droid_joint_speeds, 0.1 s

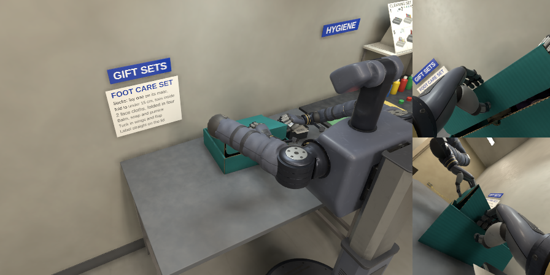R joints 71 37 -117 47 -152 -76 -135, 598 -178 902, 20 78 -60, 4 60 80, 20, tips 15 29 124, 21 64 125, 4 64 125, -12 65 122, -27 67 109. L joints 89 17 -126 117 -5 -95 122, 544 18 972, 69 -5 -72, -72 5 -70, 52, tips 15 -14 124, 21 -80 125, 4 -80 125, -13 -81 122, -27 -82 109. Torso joints 720. Base. Camera -423 731 1809, 74 -33 -58, -43 -90 -3

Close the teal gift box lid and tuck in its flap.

[0.00, 0.00, 0.00, 0.00, 0.00, 0.00, 0.00, 0.96, 0.000, 0.000, 0.000, 0.000, 0.000, 0.000, 0.000, 0.000, 0.000, 0.000, 0.000, 0.000, 0.000, 0.000, 0.000, -0.05, -0.02, -0.04, -0.03, -0.08, -0.04, 0.03, 0.52, 0.000, 0.000, 0.000, 0.000, 0.000, 0.000, 0.000, 0.000, 0.000, 0.000, 0.000, 0.000, 0.000, 0.000, 0.000, 0.000, 0.000, 0.000, 0.00]
